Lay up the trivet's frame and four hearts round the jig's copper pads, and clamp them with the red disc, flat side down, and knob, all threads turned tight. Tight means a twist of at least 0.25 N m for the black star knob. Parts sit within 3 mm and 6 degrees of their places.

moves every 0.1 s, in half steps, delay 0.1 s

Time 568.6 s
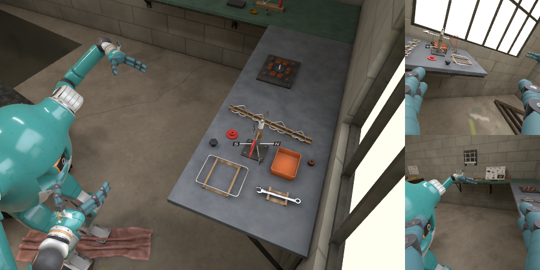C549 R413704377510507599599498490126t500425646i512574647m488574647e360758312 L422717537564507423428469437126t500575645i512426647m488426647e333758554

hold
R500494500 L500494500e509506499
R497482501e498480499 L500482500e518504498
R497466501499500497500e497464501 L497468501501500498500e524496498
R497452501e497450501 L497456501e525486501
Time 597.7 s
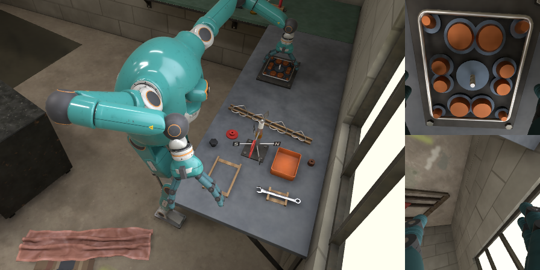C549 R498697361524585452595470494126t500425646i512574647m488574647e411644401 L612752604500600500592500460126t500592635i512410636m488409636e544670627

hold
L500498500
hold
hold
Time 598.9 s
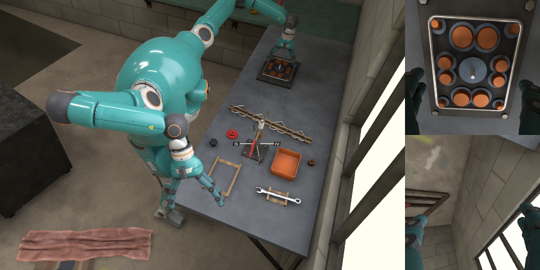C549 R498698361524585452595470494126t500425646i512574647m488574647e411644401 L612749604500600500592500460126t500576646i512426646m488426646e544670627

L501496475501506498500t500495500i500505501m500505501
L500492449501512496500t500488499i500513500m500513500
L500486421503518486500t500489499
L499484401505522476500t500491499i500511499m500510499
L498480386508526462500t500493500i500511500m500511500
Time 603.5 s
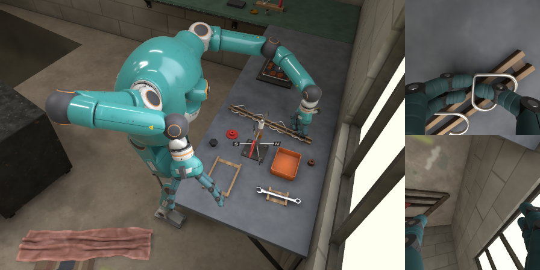C549 R498698361524585452595470494126t500425646i512574647m488574647e411644401 L614764489500600500521500402004t500510629i512493631m488484630e581697556

Lt500501500i500501500m500501500
Lt500499498i500501498m500503499
Lt500498498i500502498
Lt500496498i500503498m500504499
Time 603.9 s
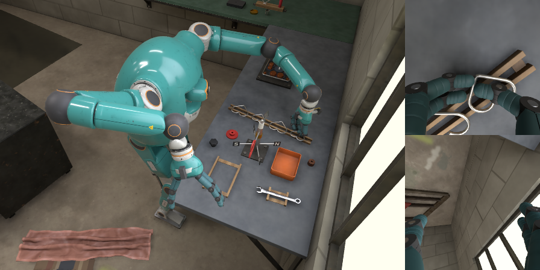C549 R498698361524585452595470494126t500425646i512574647m488574647e411644401 L614764489500600500522500402003t500510628i512494630m488486630e581697556

hold
Lm500503499
Lt500496498i500504498m500504498
Lt500495497i500505498
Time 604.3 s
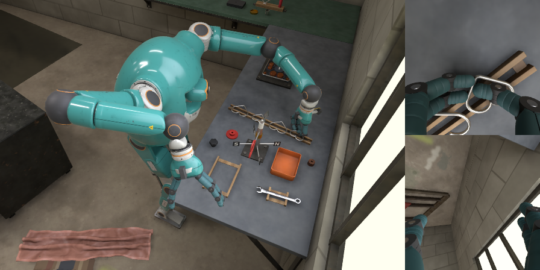C549 R498698361524585452595470494126t500425646i512574647m488574647e411644401 L614764489500600500521500402001t500509629i512494630m488488630e581697556

L500498500i500506498
L500494500t500496498i500505498m500502499
L500488500t500497499i500504499m500501500
L500480500t500497498
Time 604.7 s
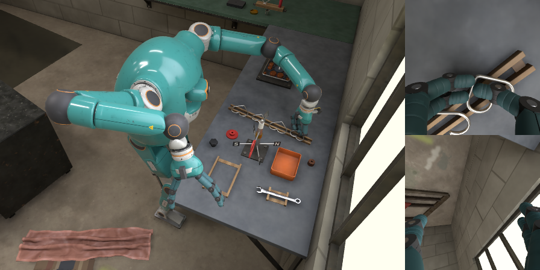C549 R498698361524585452595470494126t500425646i512574647m488574647e411644401 L614763489500600500521500402000t500509629i512495630m488488629e581696556

L500470500
L501466498t500495497m500502499
L501468498i500505497m500503499
L500480500t500494497
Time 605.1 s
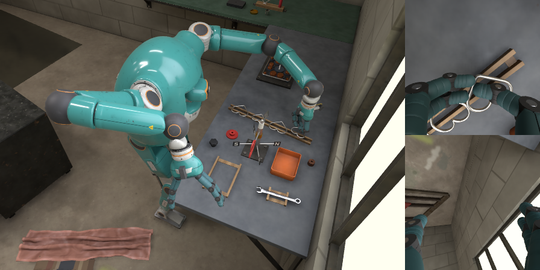C549 R498697361524585452595470494126t500425646i512574647m488574647e411644401 L614756489500600500521500402000t500509629i512495631m488488630e581693556

hold
Li500506497
Lt500494496
L499498502
L499482508500494500500
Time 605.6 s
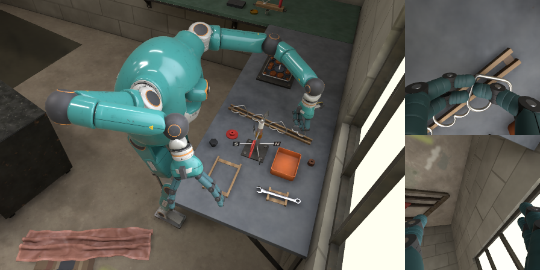C549 R498698361524585452595470494126t500425646i512574647m488574647e411644401 L614755489500600500521500402000t500509630i512495631m488488630e581693556

L499466519499486497500
L500464551495470492500
L500474584489456485500
L502480603482450474500
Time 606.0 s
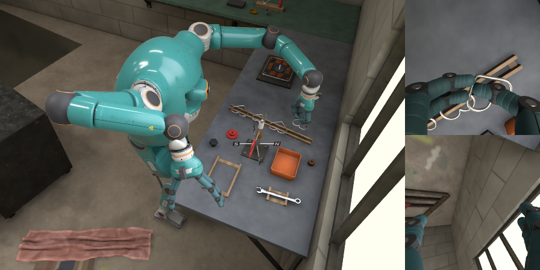C549 R498698361524585453595470494126t500425646i512574647m488574647e411644401 L614749500507600497541494409000t500509630i512495631m488488630e581689570

L499480609477448466500
L496478607474448460500
L495480605474448460500e441468627
L496484606475448465500
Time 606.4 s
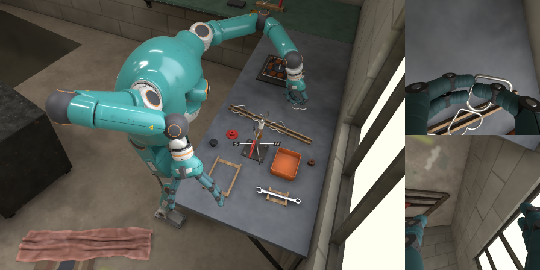C549 R498698361524585453595470494126t500425646i512574647m488574647e411644401 L615744520534593488564468430000t500509630i512495631m488488630e574685594

L497490610476446472500
L500490613480446484500
L500498613484446498500
L504504615486444514500
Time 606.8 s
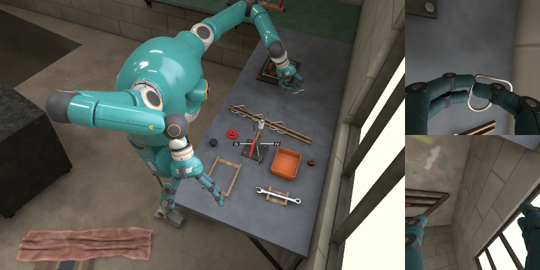C549 R498697361524585452595470494126t500425646i512574647m488574647e411644401 L615742547553584493580447471000t500509630i512495631m488488630e556677619

L506508614487444529500
L507512612490446539500
L505516607489448545500
L505518605489446547500
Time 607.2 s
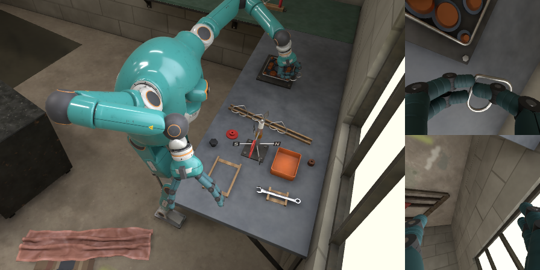C549 R498698361524585452595470494126t500425646i512574647m488574647e411644401 L616744568534594502594466506000t500509630i512495631m488488630e550673623

L505520605488446543500
L504522598489450534500
L502520591493454525500
L503516572497464514500
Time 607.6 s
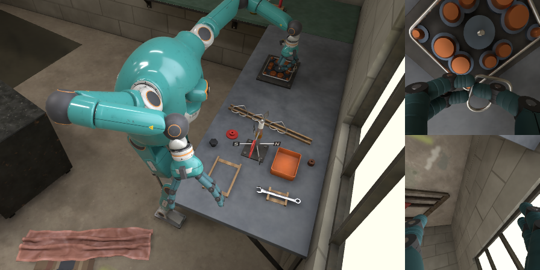C549 R498698361524585453595470494126t500425646i512574647m488574647e411644401 L616749590504600501590496544000t500509630i512495631m488488630e549673624

L502510552500474506500
L500506528502486501500
hold
Lt500495497i500505497m500501500
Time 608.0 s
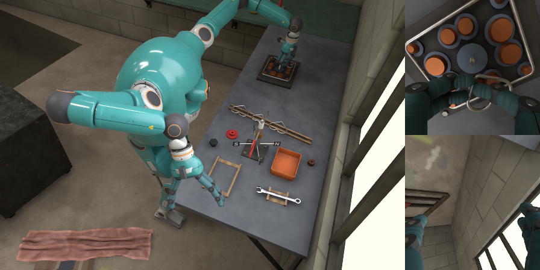C549 R498697361524585452595470494126t500425646i512574647m488574647e411644401 L616751600500600500581500558000t500509630i512495631m488488630e548674625

hold
hold
hold
L503514499498506499500
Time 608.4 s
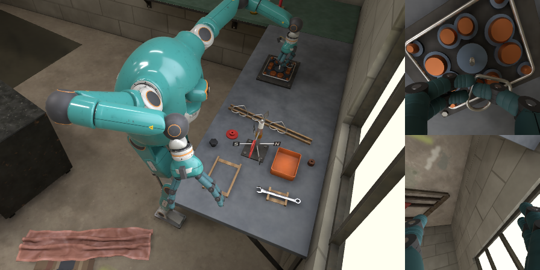C549 R498698361524585452595470494126t500425646i512574647m488574647e411644401 L616751599500600501582500558000t500508630i512495631m488488631e548674625

L505528498496510500500t500495496i500506497m500503499
L503536497497508501500t500496497i500505497m500501499
L503532499
L501524498e504502495
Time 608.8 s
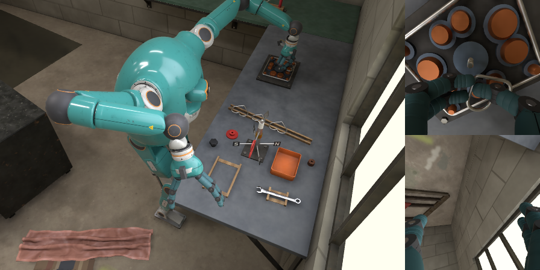C549 R498698361524585452595470494126t500425646i512574647m488574647e411644401 L617757599500600499584501554000t500509630i512495631m488488630e550676624

L500518500
L500514500
L500512500
L500508500
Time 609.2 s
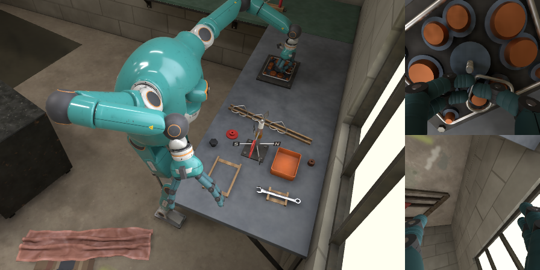C549 R498697361524585452595470494126t500425646i512574647m488574647e411644401 L617761599500600499584501554000t500509629i512495631m488488630e551677624

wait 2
L500500500t500498499i500502499
L500498500t500499500i500501500m500500501
Lt500502500i500498500m500498500
Lt500503500i500497500m500497500
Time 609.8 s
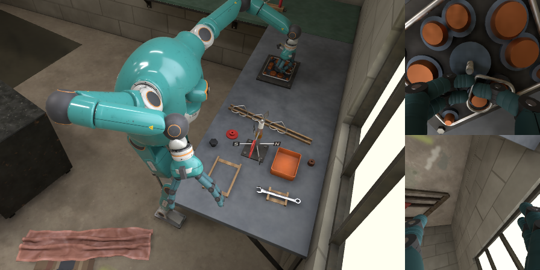C549 R498698361524585452595470494126t500425646i512574647m488574647e411644401 L617761599500600499584501554001t500509630i512494631m488488631e551677624

Lt500504500i500496500m500495500
Lt500506500i500491500m500495500
Lm500498500
Lt500505500m500501500
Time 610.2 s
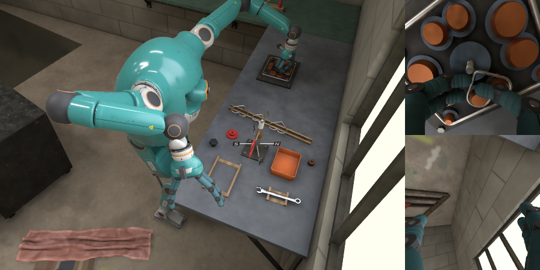C549 R498698361524585452595470494126t500425646i512574647m488574647e411644401 L617761599500600499584501554011t500513629i512488631m488483631e551677624

L500496500i500498500
L500476500t500503500
L499452497500504500500t500501500
L495430485501518496500
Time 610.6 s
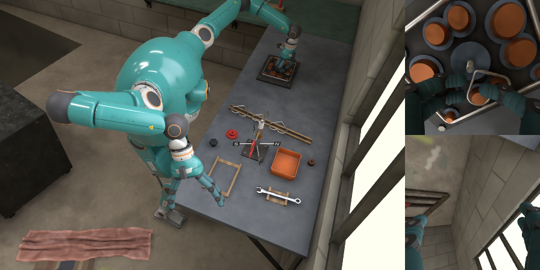C549 R498698361524585452595470494126t500425646i512574647m488574647e411644401 L617759599500600499584501554016t500517629i512485631m488484631e550676624

L489422466504532491500t500499500
L480440435508548478500
L472466404513560464500
L467484389517562455500
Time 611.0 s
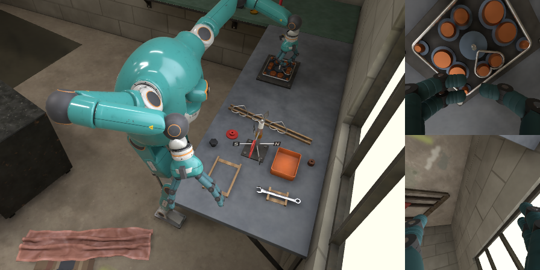C549 R498698361524585452595470494126t500425646i512574647m488574647e411644401 L614743589513599502595487527015t500517629i512485631m488485631e544669626

L468488387518560453500
L465494382517562461500
L465500378516566474500
L468504377514566490500e555530467
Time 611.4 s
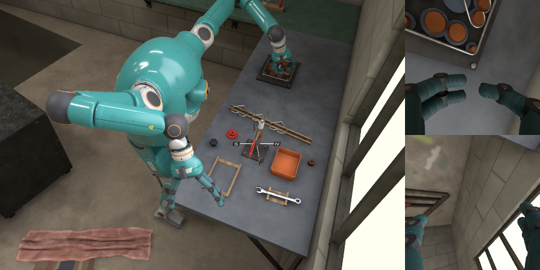C549 R498698361524585452595470494126t500425646i512574647m488574647e411644401 L608741567541591503590459486015t500517629i512485631m488485631e544669626

L469510377514566508500e570536451
L471518380517566523500e581542432
L472526382519566535500e586546413
L474530381521566540500
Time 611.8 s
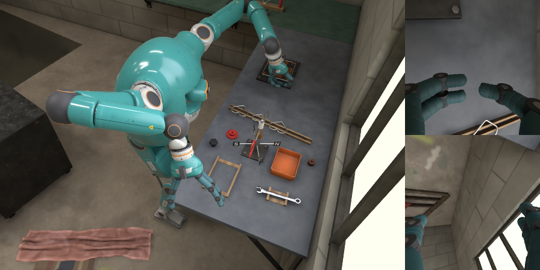C549 R498697361524585452595470494126t500425646i512574647m488574647e411644401 L600744537534594492569469435015t500517629i512485631m488485631e564679611

L475536386521564540500
L476534393518560532500
L478530406514554525500
L481524426508544514500
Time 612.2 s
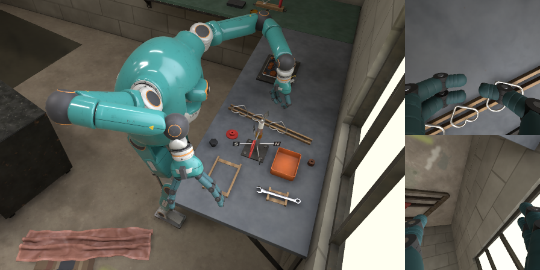C549 R498698361524585452595470494126t500425646i512574647m488574647e411644401 L595751514505600497537495407015t500517629i512485631m488485631e578689586

L486518448504530506500
L493508474502516501500
L497502490
L500500500498500499500
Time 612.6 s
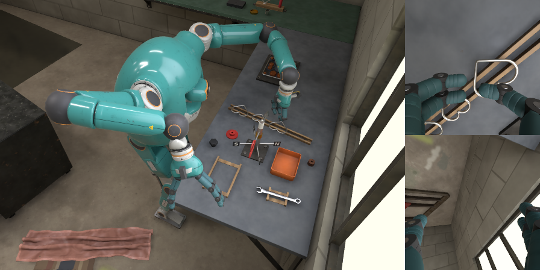C549 R498698361524585452595470494126t500425646i512574647m488574647e411644401 L592754504500600500519500402015t500517629i512485631m488485631e580691578

hold
L502504501
L501516498
L501530498
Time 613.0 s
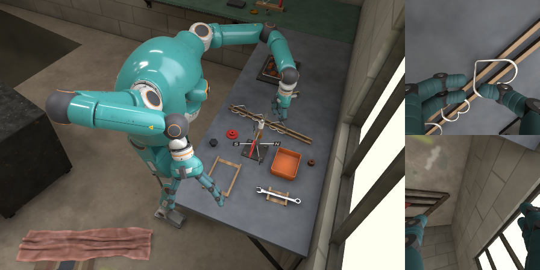C549 R498698361524585452595470494126t500425646i512574647m488574647e411644401 L592755504500600500518499402015t500517629i512485631m488485631e580692578

L500532500
L500528500499502502500
L501524498
L500520500
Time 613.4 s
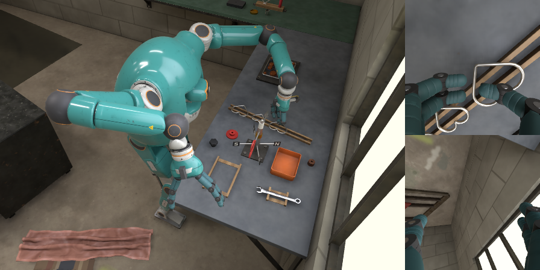C549 R498698361524585452595470494126t500425646i512574647m488574647e411644401 L592761504499600499518499402015t500517629i512485631m488485631e580695578

L500518500
L500516500
L500510500
hold
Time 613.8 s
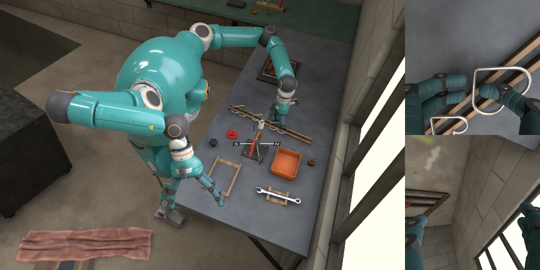C549 R498697361524585452595470494126t500425646i512574647m488574647e411644401 L592764504499600499518499402014t500516628i512485631m488485631e580696577

Lt500501502
hold
Lt500498502i500505500m500504500
L499502502t500497502m500505500
L501500503t500497501i500506499m500505500
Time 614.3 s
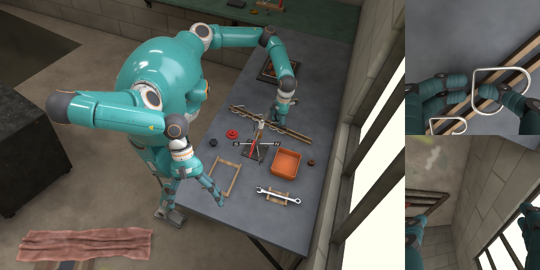C549 R498698361524585452595470494126t500425646i512574647m488574647e411644401 L592764503500600499518499402010t500514629i512488631m488487631e580697577

Lt500497501i500506500m500505500
Lt500497501i500505500m500499500
L499502502t500497501i500505500m500499500
Lt500497501
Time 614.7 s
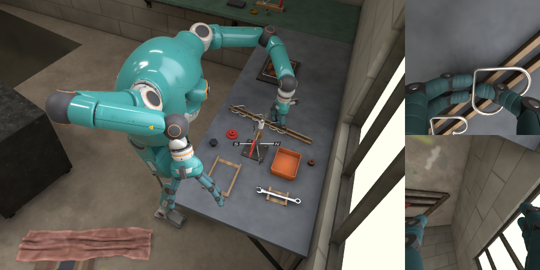C549 R498698361524585452595470494126t500425646i512574647m488574647e411644401 L592764504500600499518499402003t500511629i512493631m488489631e580696578

Lt500501500i500501499m500502499
Lt500499498i500502498m500504498
hold
Lt500498499i500502499m500503499
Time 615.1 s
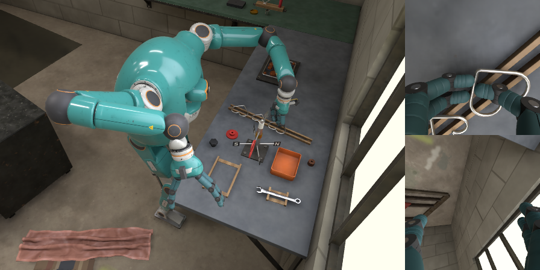C549 R498698361524585452595470494126t500425646i512574647m488574647e411644401 L592764504499600499518499402001t500510628i512495630m488490630e580697578

Lt500498499i500502499
Lt500497499i500503499m500503499
hold
Lt500496499m500504499
Lt500496498i500504498m500504498
Lt500495498m500505498
Lt500495497i500505497
L501500498t500494497i500506497m500506497
L501496498
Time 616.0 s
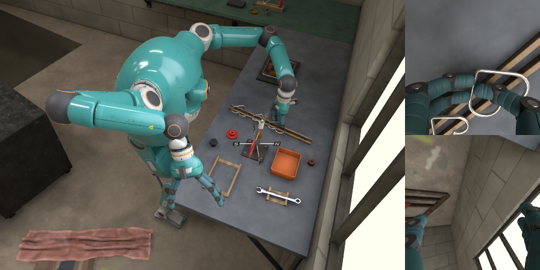C549 R498698361524585452595470494126t500425646i512574647m488574647e411644401 L592764504499600499518499402000t500510629i512495630m488491630e580696578

L500488500t500493496m500506497
L500478500t500492495i500507496m500506497
L500472500
L500468500t500491495i500508496m500506497e503476499
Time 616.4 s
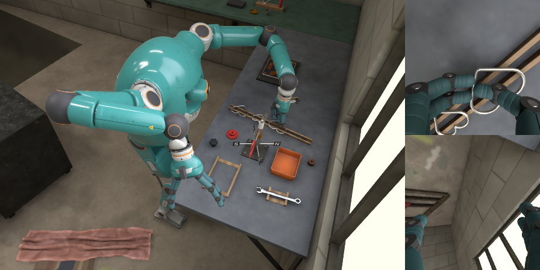C549 R498697361524585452595470494126t500425646i512574647m488574647e411644401 L592760504500600499518499402000t500510629i512495630m488493630e580695578

L500468500
L500480500t500490493i500509495m500506496
L500492500
Lt500489492i500511494m500507496
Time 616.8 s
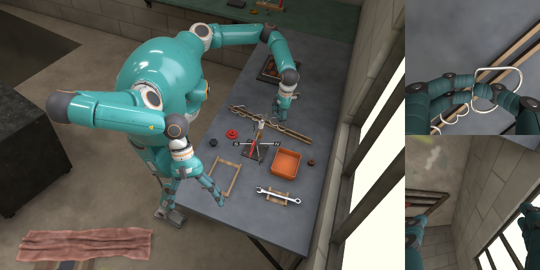C549 R498697361524585452595470494126t500425646i512574647m488574647e411644401 L592756504500600499518499402000t500509629i512494631m488493630e580691578

L500500500
L500496500
L500480504500498500500t500488491i500512493m500508495
L503466516
L506466547500496500500
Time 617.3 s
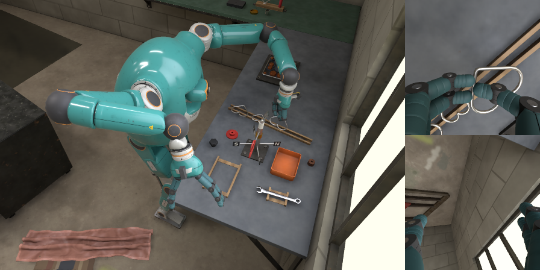C549 R498698361524585452595470494126t500425646i512574647m488574647e411644401 L592754504500600499518499402000t500509629i512495631m488493630e580690578

L510472576500496500500
L513474597500494500500
L514474606500494500500
L513474607500494500500
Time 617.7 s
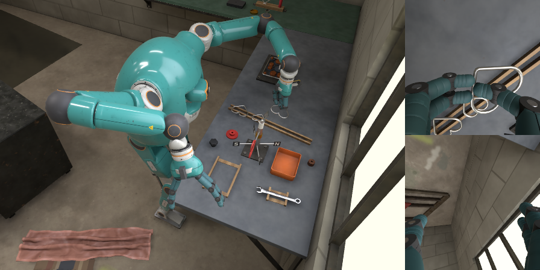C549 R498698361524585453595470494126t500425646i512574647m488574647e411644401 L594747519500600499521499402000t500509629i512495631m488493630e576685592

L515478608501492503500
L515482608501492503500
L514490610500494500500t500487490
L514496610500494500500
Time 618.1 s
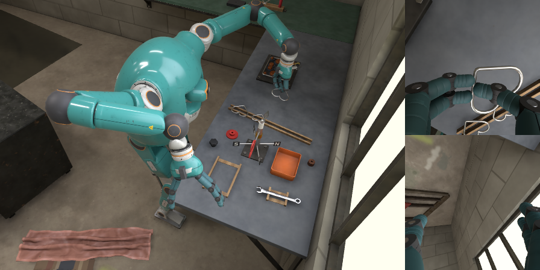C549 R498698361524585453595470494126t500425646i512574647m488574647e411644401 L598742545499600499527499404000t500509629i512495631m488493630e561678614

L514502610502492501500
L514510610502492501500
L514516610500494500500
L515520608500494500500
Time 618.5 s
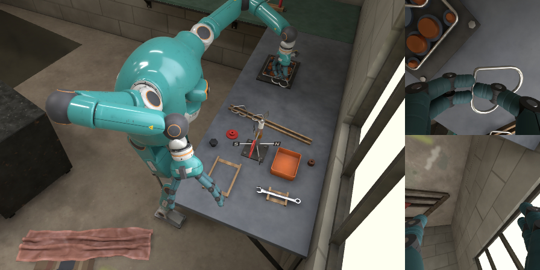C549 R498698361524585453595470494126t500425646i512574647m488574647e411644401 L600743569499600499532500405000t500509629i512495631m488493630e549672624

L514522606500494500500
L513524597501494498500
L511520585501494498500
L507516567
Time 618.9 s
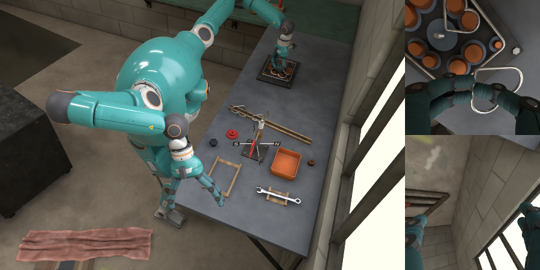C549 R498698361524585452595470494126t500425646i512574647m488574647e411644401 L604748591500600499536499407000t500509629i512495631m488493630e541668628

L505512549502498501500
L503506525
hold
hold
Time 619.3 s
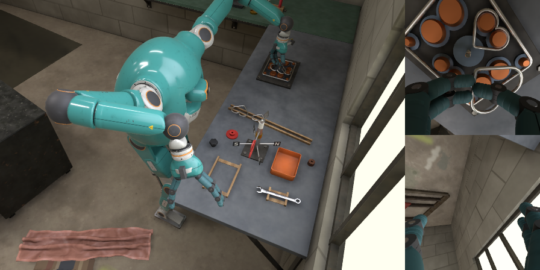C549 R498698361524585452595470494126t500425646i512574647m488574647e411644401 L605750599500600500538500407000t500509629i512495631m488493630e540667628

hold
hold
L502518501498500499500
L503534503
L501536503
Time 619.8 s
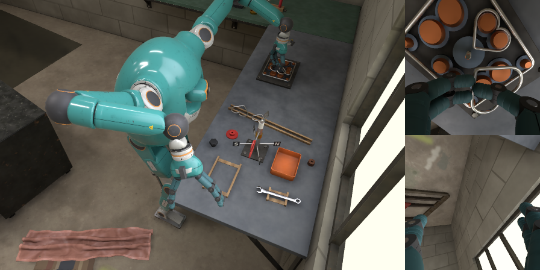C549 R498698361524585452595470494126t500425646i512574647m488574647e411644401 L605753599500600499538499407000t500509629i512495631m488493630e540668628

L502528501
L499522502
L499518502
L500516500
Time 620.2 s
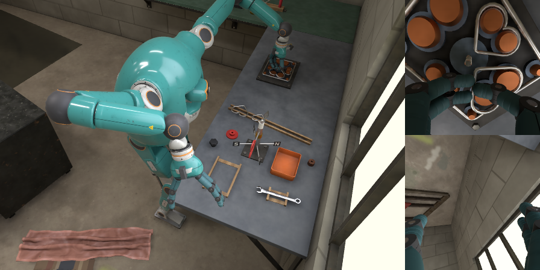C549 R498698361524585452595470494126t500425646i512574647m488574647e411644401 L605759600500600499538499407000t500509629i512495631m488493630e542670628

L500514500i500512492m500507496
L500510500
hold
hold
hold
